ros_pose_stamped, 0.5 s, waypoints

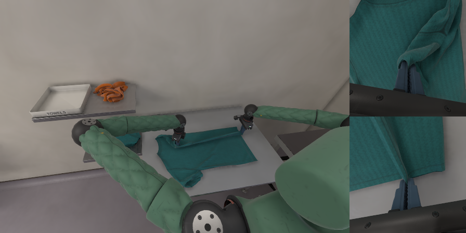R 756 -281 52, 0 0 -100, 100 4 0, 3. L 669 231 75, 0 0 -100, 87 -49 0, 4. Base. Camera -29 343 966, 73 -9 -67, -11 -99 2
right_pose: {position: {x: 0.7558, y: -0.2810, z: 0.0522}, orientation: {x: 0.693, y: 0.721, z: -0.002, w: 0.000}}
right_gripper: {position: 0.0033}
left_pose: {position: {x: 0.6694, y: 0.2311, z: 0.0747}, orientation: {x: -0.864, y: -0.504, z: 0.000, w: 0.000}}
left_gripper: {position: 0.0036}
base: {forward: 0.0000, left: 0.0000, turn_left: 0.000}

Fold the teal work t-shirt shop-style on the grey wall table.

right_pose: {position: {x: 0.7437, y: -0.2814, z: 0.0265}, orientation: {x: 0.693, y: 0.721, z: -0.002, w: 0.000}}
right_gripper: {position: 0.0015}
left_pose: {position: {x: 0.6446, y: 0.2304, z: 0.0303}, orientation: {x: -0.901, y: -0.433, z: 0.001, w: 0.003}}
left_gripper: {position: 0.0020}
